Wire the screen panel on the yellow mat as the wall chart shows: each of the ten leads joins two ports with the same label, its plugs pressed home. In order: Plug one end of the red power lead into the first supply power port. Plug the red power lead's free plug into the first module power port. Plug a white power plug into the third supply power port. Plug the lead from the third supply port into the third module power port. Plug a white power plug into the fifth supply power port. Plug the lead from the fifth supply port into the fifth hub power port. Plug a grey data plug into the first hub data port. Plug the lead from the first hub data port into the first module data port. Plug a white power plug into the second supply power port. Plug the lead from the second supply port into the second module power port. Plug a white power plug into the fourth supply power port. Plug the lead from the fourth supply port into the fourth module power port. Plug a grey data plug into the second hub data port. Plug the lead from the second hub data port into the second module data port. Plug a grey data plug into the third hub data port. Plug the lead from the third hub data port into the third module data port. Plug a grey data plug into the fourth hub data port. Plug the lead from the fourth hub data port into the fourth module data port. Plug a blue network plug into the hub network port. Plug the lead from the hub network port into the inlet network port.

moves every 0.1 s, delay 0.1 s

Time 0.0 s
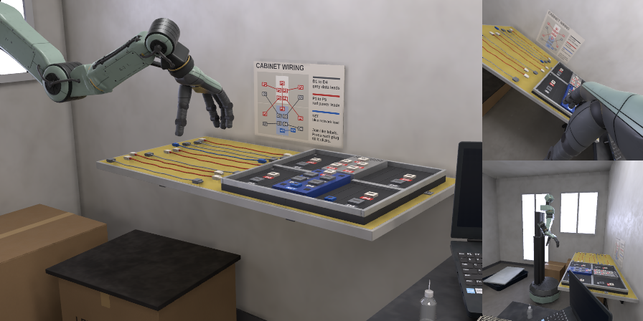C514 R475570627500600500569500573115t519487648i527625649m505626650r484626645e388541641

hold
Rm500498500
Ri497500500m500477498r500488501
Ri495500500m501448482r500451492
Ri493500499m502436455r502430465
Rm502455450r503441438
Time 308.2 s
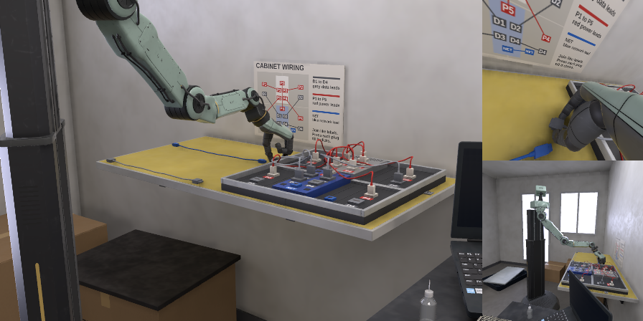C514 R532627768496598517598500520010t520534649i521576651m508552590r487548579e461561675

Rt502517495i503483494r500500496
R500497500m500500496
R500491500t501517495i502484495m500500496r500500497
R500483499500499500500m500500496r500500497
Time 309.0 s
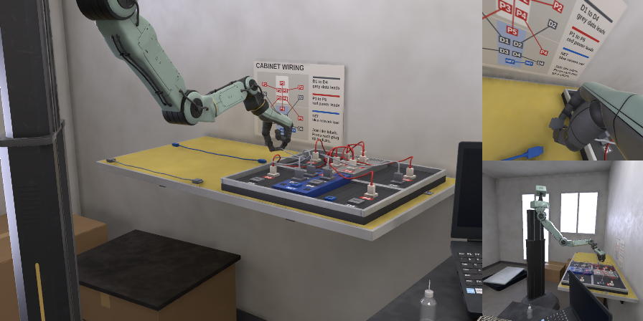C514 R532615766500599516597496525008t519536648i521574650m509553580r487549572e460564672

R494478485497486490500m500501497r500501497
R494482484496485490500
R494483484496485490500
R494484483497485489500m500501499r500502499
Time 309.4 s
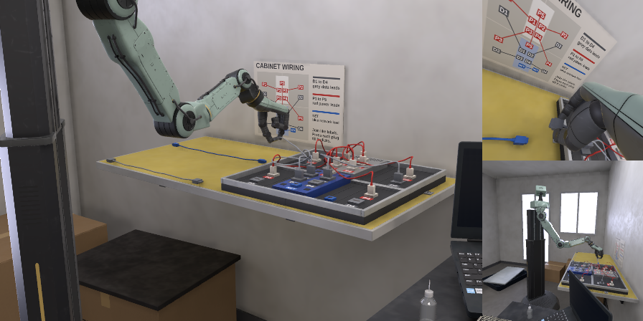C514 R530605759512598512587484546009t519535648i522574650m509553576r487550568e455572663

R493486482497485489500
R493487481497485490500
R493489479497485490500
R493491478497485490500
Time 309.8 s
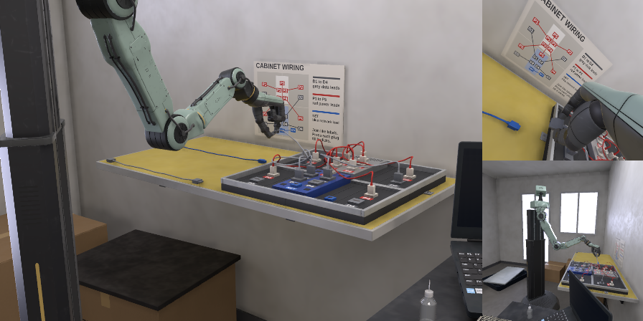C514 R527598751526596512570473566009t519536648i522574650m509554576r487552568e450578654

R492493478497486490500
R492494477497486490500t503517495
R493495476496485490500
R493497477497485489500
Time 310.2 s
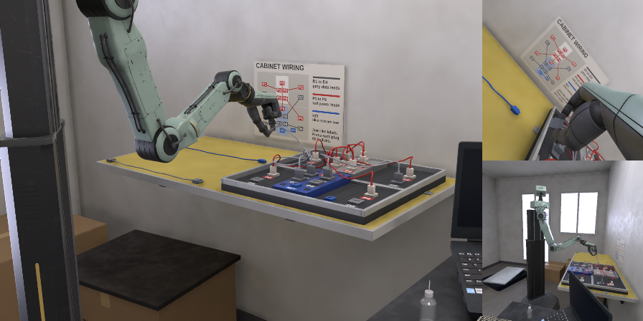C514 R524595741538591515549466581009t520536648i521574650m509554576r487552568e445584642

R493498477497486490500
R492499476497486490500
R492500475497485490500
R493502475497485490500
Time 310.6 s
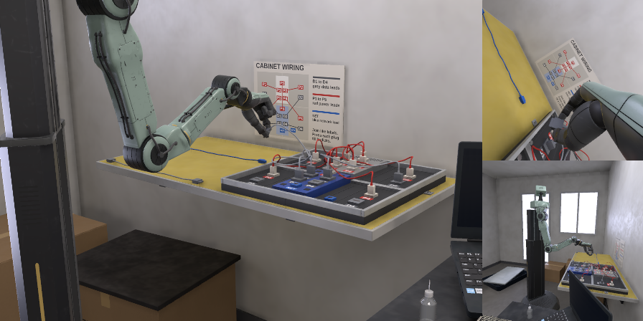C514 R521593730548585521523464590009t520536648i521574650m509554576r487552568e439587631

R493502476497486490500
R493502476496486490500
R493503475496485490500
R493504475497485490500
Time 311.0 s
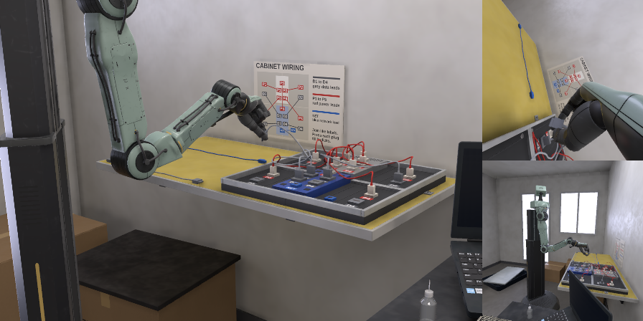C514 R518594720556578529497467594009t520536648i521574650m509554576r487552568e433589622

R493505476497486490500
R494506476496486490500
R494506476496485490500
R494508476496485490500
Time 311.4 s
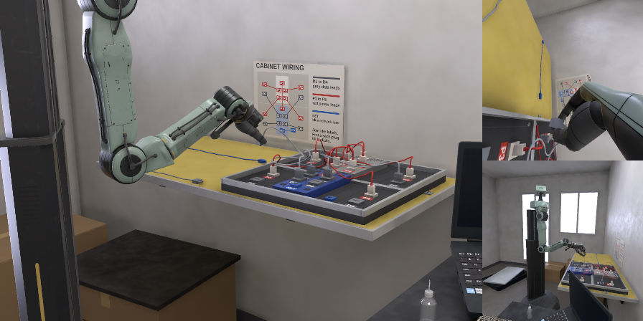C514 R515595709561569539471474592009t520536648i521574650m509554576r487552568e427590615

R494509476496485490500
R494511476496485490500
R495512477497486490500
R495514478496486490500
